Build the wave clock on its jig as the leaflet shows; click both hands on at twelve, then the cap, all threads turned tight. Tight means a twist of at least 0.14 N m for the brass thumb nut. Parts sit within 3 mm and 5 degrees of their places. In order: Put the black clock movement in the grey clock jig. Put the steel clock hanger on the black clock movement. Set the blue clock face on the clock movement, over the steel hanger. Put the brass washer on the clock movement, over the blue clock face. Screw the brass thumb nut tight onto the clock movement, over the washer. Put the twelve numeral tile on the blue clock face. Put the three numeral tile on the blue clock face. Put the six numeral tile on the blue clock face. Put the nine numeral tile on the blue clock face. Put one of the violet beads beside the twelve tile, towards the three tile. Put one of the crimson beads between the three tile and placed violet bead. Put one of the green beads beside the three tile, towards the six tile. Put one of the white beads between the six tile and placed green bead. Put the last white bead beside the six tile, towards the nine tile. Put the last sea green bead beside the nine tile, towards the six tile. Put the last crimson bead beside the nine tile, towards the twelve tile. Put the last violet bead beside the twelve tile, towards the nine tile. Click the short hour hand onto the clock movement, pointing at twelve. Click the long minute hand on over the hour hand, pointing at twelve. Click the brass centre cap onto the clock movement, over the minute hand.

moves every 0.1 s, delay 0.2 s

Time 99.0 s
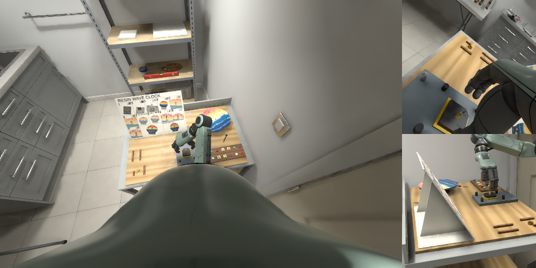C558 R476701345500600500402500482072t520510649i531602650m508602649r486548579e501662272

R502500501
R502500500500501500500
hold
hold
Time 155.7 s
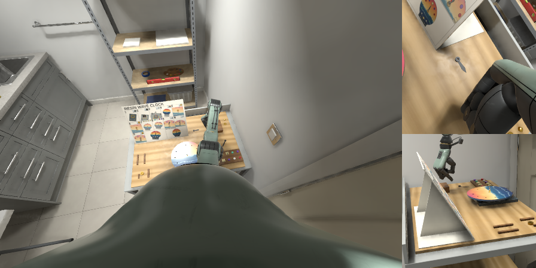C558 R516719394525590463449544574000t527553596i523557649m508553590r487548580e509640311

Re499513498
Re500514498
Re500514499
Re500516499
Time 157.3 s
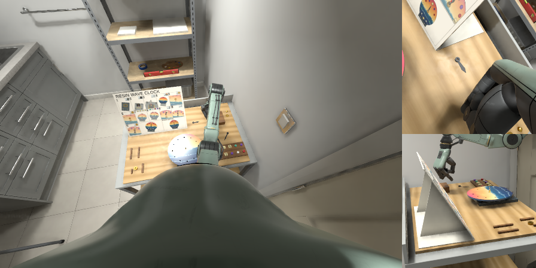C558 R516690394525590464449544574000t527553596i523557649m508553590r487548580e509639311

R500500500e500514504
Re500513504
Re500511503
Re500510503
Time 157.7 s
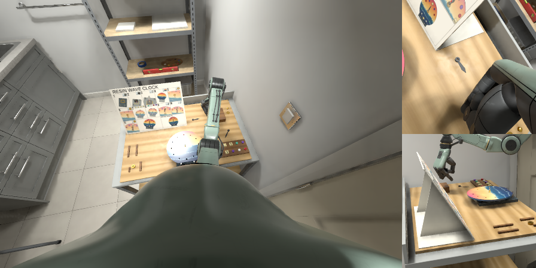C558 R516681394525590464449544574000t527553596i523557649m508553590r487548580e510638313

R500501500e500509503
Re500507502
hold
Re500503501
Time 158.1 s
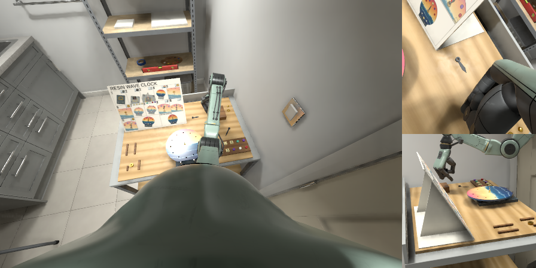C558 R516676394525590464449544574000t527553596i523557649m508553590r487548580e510637314

hold
hold
hold
hold
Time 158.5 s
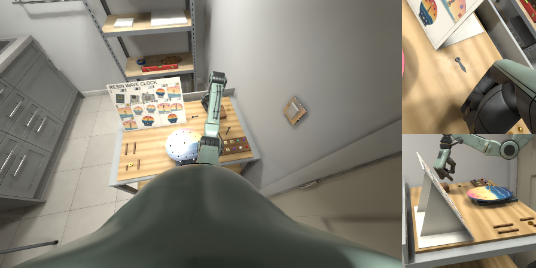C558 R516674394525590464449544574000t527553596i523557649m508553590r487548580e510637315

R508501506501504501500
R516500513503509501500
R524500519504512502500
R529500522505515503500
R532500524507516502500
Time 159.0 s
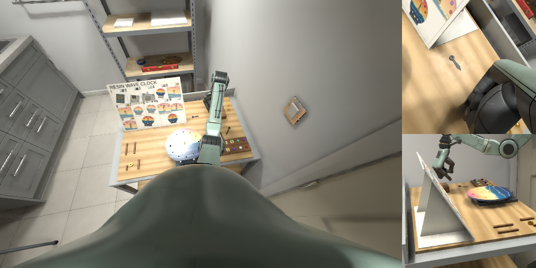C558 R520674397522591464454542578000t527553596i523557649m508553590r487548580e512636316

R533500525507516502500
R532499525507517502500
R533499526507517501500
R533503526507517500500
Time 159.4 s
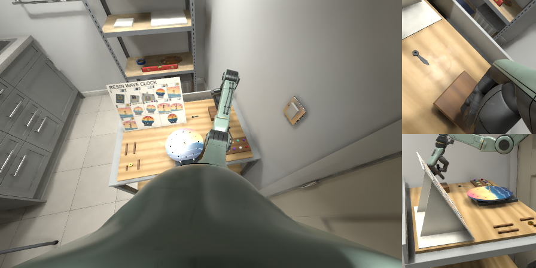C558 R533675407510594467472534590000t527553596i523557649m508553590r487548580e519630319

R532506526508517500500
R531510524508516500500
R528514522507514499500
R521518516505510499500
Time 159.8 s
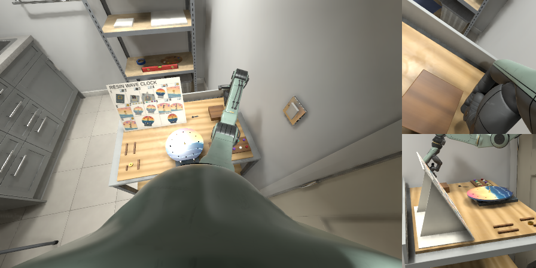C558 R547676419500597475497525597000t527553596i523557649m508553590r487548580e526623323

R512518510504507499500
R505512505
hold
hold
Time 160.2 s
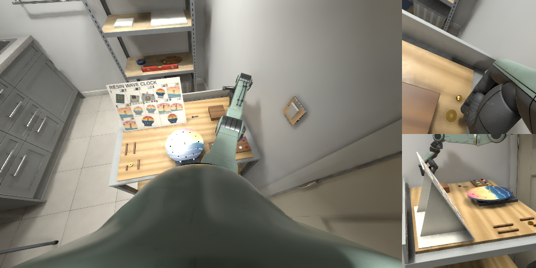C558 R556683426497598481513519597000t527553596i523557649m508553590r487548580e529617326

hold
hold
hold
R499500501
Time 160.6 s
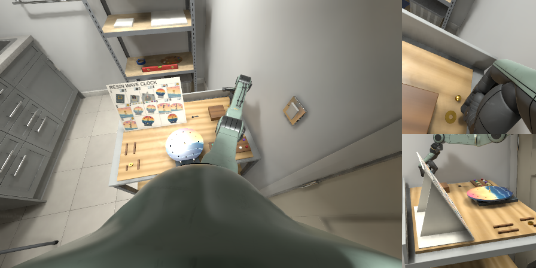C558 R557684427497598483514518597000t527553596i523557649m508553590r487548580e530617326

hold
hold
hold
R492509499
R484517499
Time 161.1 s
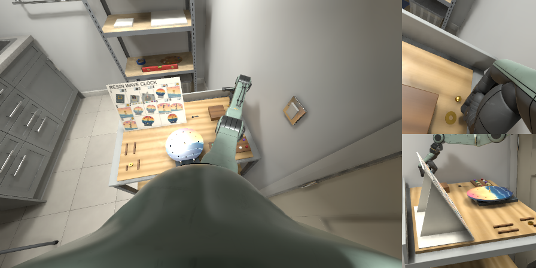C558 R556684427498598483514517598000t527553596i523557649m508553590r487548580e529617326

R487517499
R495513499
R500509496
R503505494
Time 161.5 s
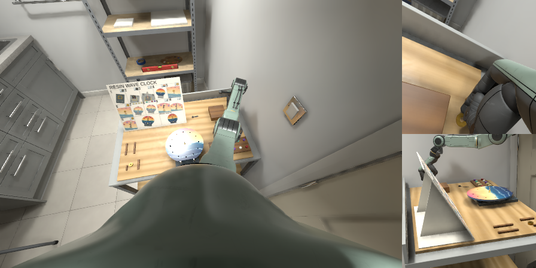C558 R552690427498598483514517598000t527553596i523557649m508553590r487548580e527619325

R506502492
R507502489
R508502487i500501500
R508501488
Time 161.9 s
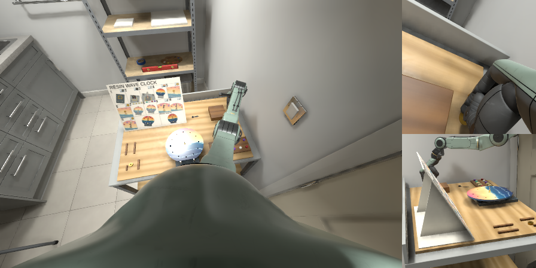C558 R553692425498599483514517598000t527553596i523557649m508553590r487548580e527622324

R506496492
R505490497i499503501
R508483503i500502501
R512480506
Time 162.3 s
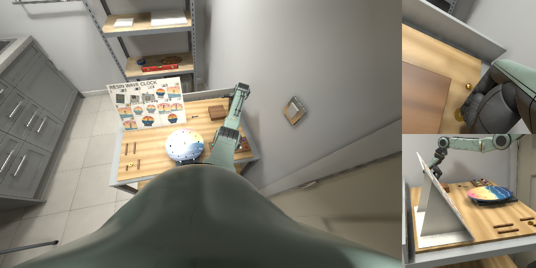C558 R556691421498599483514517598000t527552597i523556648m508553590r487548580e528627319

R509486504
Ri500499500
hold
hold
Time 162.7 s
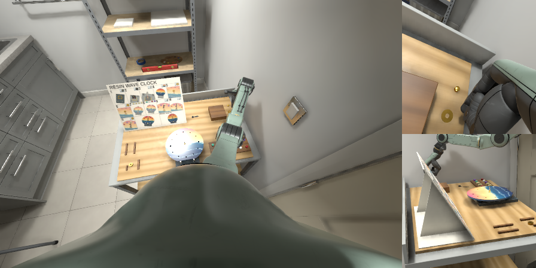C558 R559684422497598483514517598000t527553596i523558649m508553590r487548580e530623321

Rt500501502i499504501
Rt499498521i497521505
Rt496478546i496545505
Rt493451549i496558500
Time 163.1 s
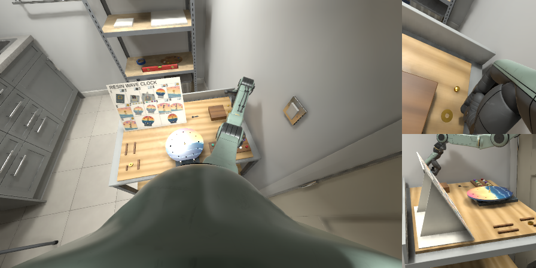C558 R559684422498598483514517598000t527553597i523557649m508553590r487548580e530623321

Rt494439530i499544497
Rt497457509i500529494
Rt499476499
Ri500507498
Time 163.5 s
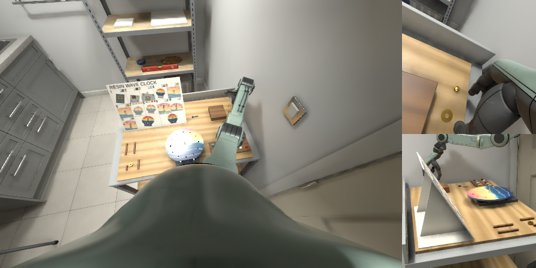C558 R559684422498598483514517598052t521511649i519612652m508553590r487548580e530623322

Rt499495499
Rt499502501i500496502
R499500500501500500500t500509501i500489502
R498500498502501499500t500513501i500489501
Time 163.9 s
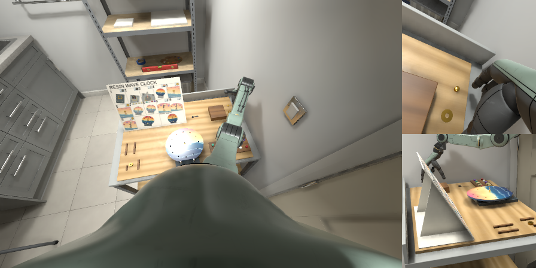C558 R559684422498598483514517598082t520488648i519626648m508553590r487548580e530623321

R497500497503501499500t500513500i500490500
R497500497503501500500t500510500i500492500
R498500497503502500500t500510500i500491500
R498500497502502500500t500509498i500490497
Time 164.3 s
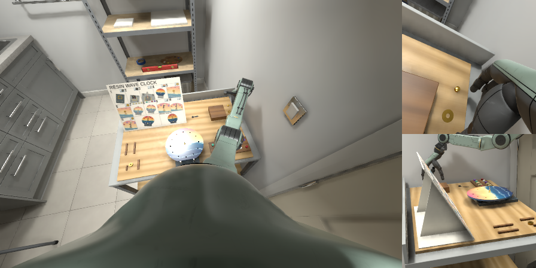C558 R559684421498599486515514598064t520500649i520613650m508553590r487548580e529627319

R497500498503501499500t500510492i500489492
R496501497503501499500t501511484i501489486
R496501496503502500500t502510482i502490484
R497500497504502500500t502508487i502491488
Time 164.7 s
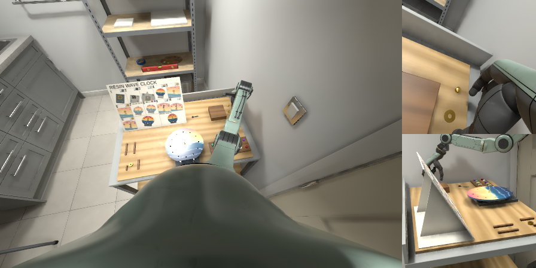C558 R558684421499600490517510598044t520512647i520600647m508553590r487548580e527631316

R497501497503501499500t501508494i502491494
R497501497503501499500i501497498
R497501498503502500500t500502500i500497500
R498503498i500497500
